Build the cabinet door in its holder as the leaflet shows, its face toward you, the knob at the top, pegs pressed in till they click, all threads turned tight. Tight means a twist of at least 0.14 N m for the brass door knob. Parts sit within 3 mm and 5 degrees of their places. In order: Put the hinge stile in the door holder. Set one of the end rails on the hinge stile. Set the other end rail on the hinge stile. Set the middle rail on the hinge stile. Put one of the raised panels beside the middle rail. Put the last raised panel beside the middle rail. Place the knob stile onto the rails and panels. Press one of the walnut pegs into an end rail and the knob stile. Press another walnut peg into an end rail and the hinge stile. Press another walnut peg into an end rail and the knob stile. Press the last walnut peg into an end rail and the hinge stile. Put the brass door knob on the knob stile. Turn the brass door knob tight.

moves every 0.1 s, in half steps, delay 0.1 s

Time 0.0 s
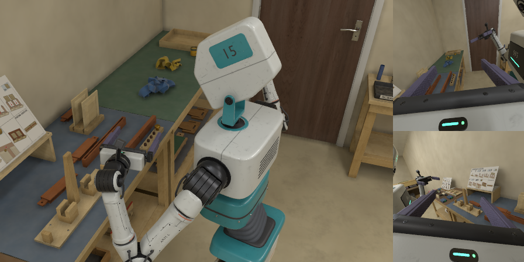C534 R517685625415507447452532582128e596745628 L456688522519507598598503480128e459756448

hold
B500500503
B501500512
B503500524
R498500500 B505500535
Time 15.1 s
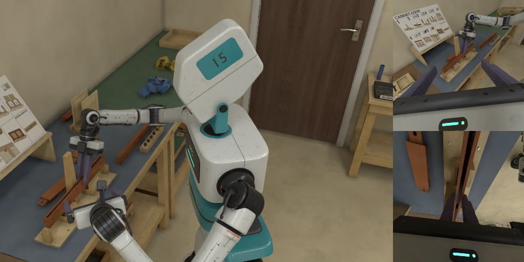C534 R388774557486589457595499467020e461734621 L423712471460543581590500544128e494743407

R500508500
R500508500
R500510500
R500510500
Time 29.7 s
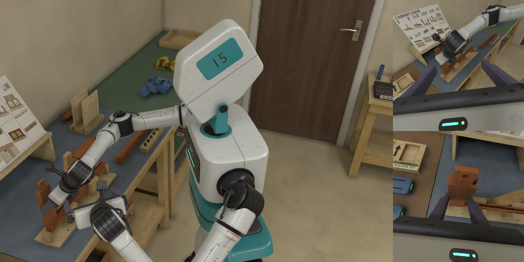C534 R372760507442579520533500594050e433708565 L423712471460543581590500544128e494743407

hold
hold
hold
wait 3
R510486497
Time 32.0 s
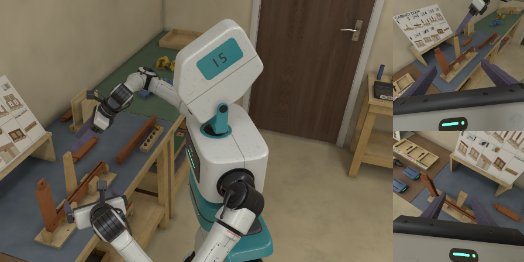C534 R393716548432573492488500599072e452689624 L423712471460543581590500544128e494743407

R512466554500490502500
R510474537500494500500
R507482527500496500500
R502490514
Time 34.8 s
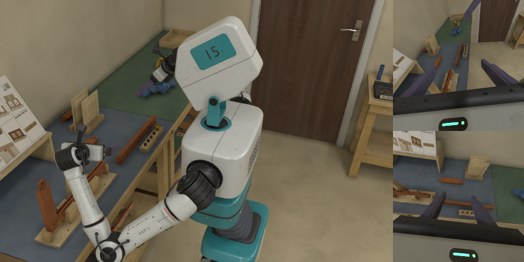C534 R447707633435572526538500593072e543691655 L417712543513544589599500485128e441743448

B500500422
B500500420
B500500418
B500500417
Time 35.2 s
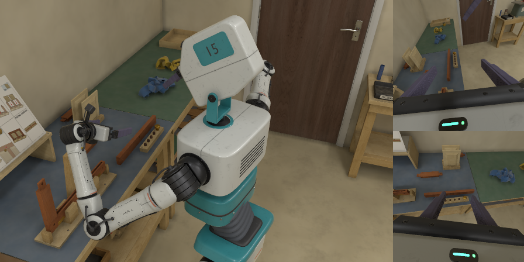C534 R478707651443572541559500581072e576691649 L427712571535544583592500461128e427743472

B500500416
B500500416
B500500416
B500500415
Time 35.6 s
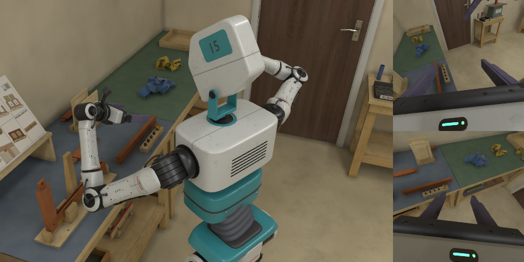C534 R515707661456572554578501563072e609691634 L445712597555544571579500439128e420743502

B500500415
B500500415
B500500416
B500500417
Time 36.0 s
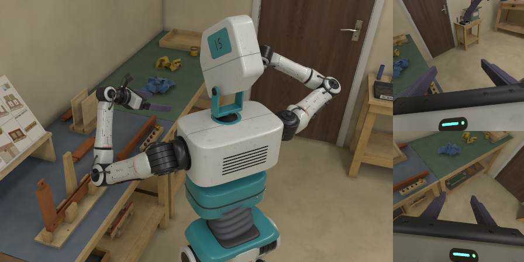C534 R554707662472572564592501540072e637691610 L469712618572544554560500420128e420743532

B500500419
B500500420
B500500422
B500500424
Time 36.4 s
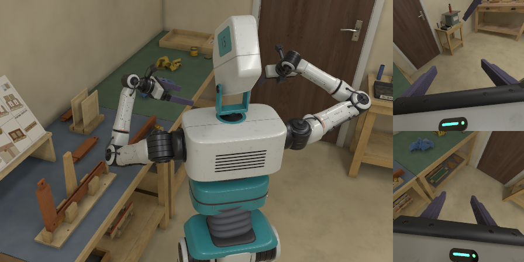C534 R589707652488572569599501516072e657691582 L497712631583544535539500408128e427743561

B500500426
B500500428
B500500431
B500500434
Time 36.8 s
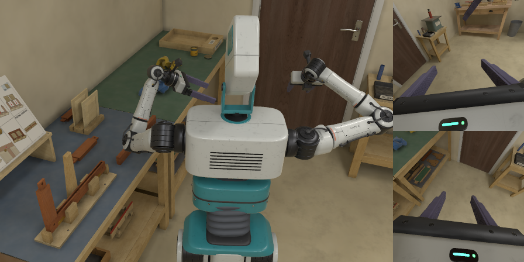C534 R619707637504572570600501493072e669691552 L524712637589544515517500401128e440743584

B500500437
B500500441
B500500445
L498500500 B500500448
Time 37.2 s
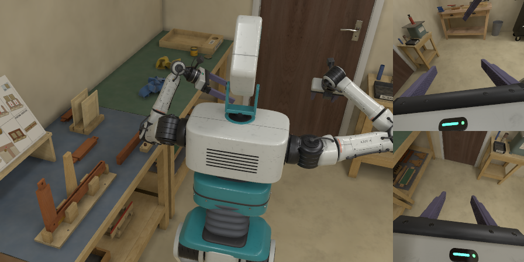C534 R640707619517572568597501475072e673691525 L547712637590544498498500400128e456743602

R500500502 B500500452
B500500456
B500500460
B500500465
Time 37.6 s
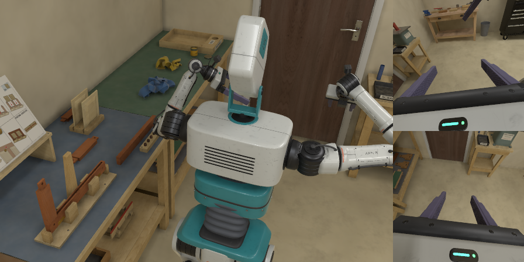C534 R655707601528572564591501459072e673691500 L566712633588544484482500402128e472743615

R498500500 B500500469
B500500474
B500500478
R500500502 L498500502 B500500483
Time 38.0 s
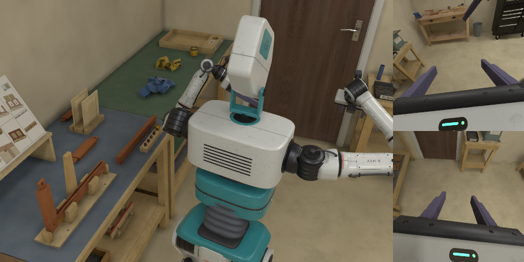C534 R661707592533572562588500453072e671691491 L574712631587544477475500403128e479743619

B500500488
B500500493
hold
B504500502
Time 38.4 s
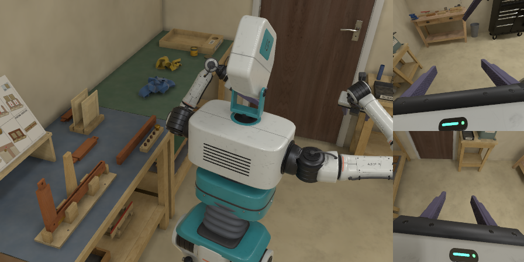C534 R663707588535572561586500450072e670691486 L578712630586544474472500404128e483743621

B510500507
B516500512
B522500516
L500500500 B528501520
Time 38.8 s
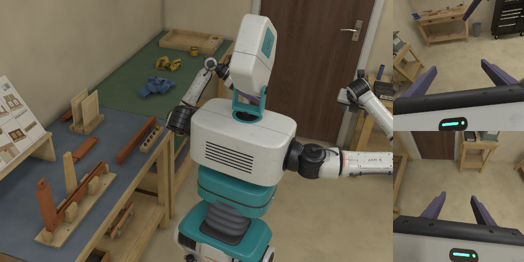C534 R664707597533572562588500453072e674691496 L577712637587544478475500403128e483743625

B534501523
R500502504 B540501527
R500502504 L500500502 B545501531
B549501535
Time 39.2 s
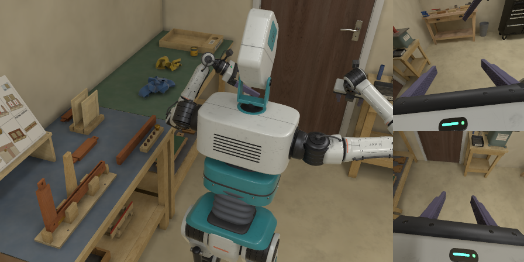C534 R665707619528572564591500459072e681691515 L575712652588544484482500402128e482743632

B553502538
R500500502500498500500 B557502541
L498502502 B561503543
B564503545
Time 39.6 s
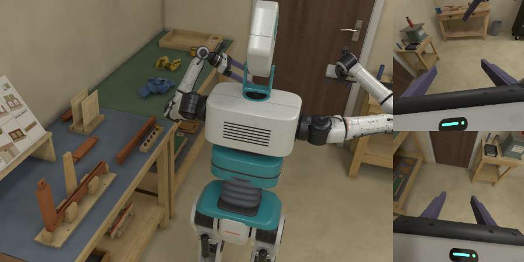C534 R662707656520572567596501471072e691691553 L569712678590544495494500400128e480743646

B567503547
B569503549
B570503550
B571503550
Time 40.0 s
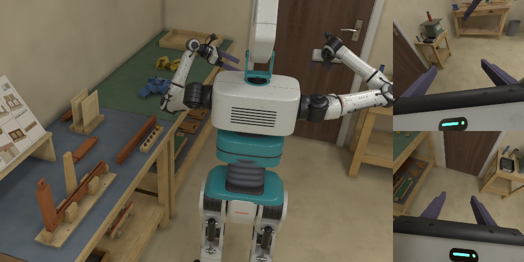C534 R653707701510572569599501486072e696691602 L558712708590544508509500400128e474743663

B572503550
B571504550
B570504550
B569503549
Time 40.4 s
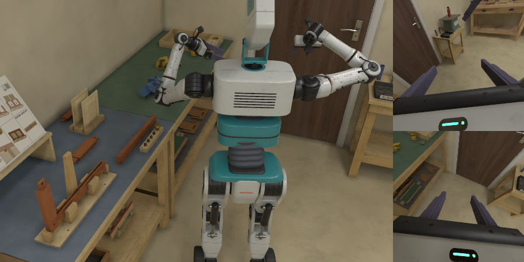C534 R637708746499572570600501501072e695691654 L542712738587544521524500403128e465743681

B568503548
B565503546
B562502544
B559502542
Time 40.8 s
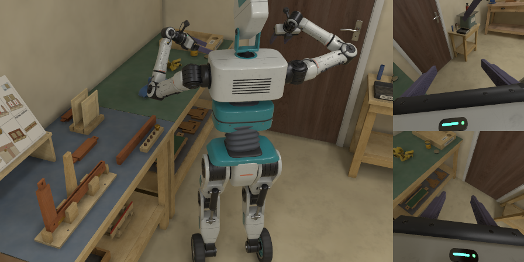C534 R615708785489572569599500516072e686691704 L522713764583544534538500407128e455743696

B555502539
B551502536
B546501532
B541501529
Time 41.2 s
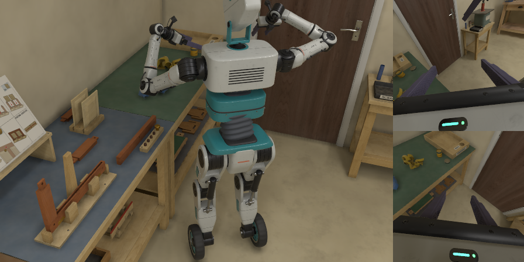C534 R593708814481572567596500527072e673691743 L503712782579544544548500413128e444743707

B535501525
B530501521
R500498496 B524500517
R504498497 L504498500 B518500513
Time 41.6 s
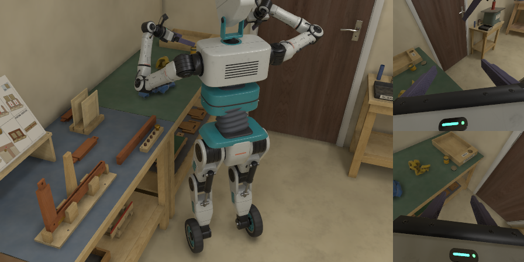C534 R578707830476572565594500534072e661691768 L491712792575544549555500416128e437743713

R504498498 L504498500 B512500509
hold
hold
hold
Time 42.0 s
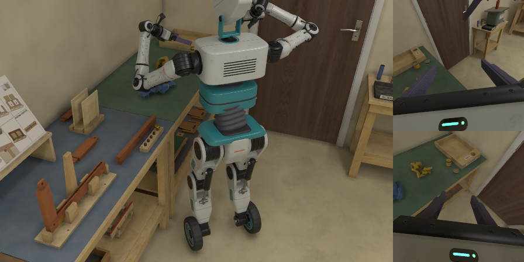C534 R574707835474572565593500536072e657691776 L487712795574544551556500417128e434743716

hold
hold
hold
hold
